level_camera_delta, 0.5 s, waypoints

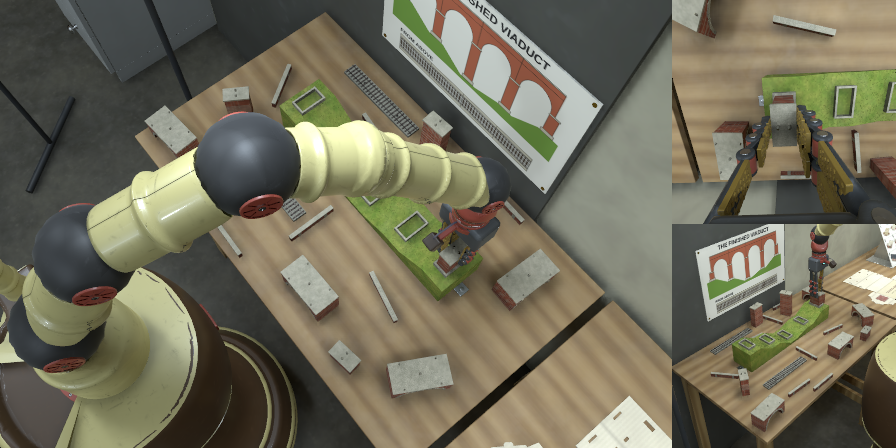R 196 1152 417, 0 100 0, -62 0 78, 31. Base. Camera 1298, -2 93 38, 100 3 0

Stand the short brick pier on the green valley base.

R500502500500500500511 B500500500
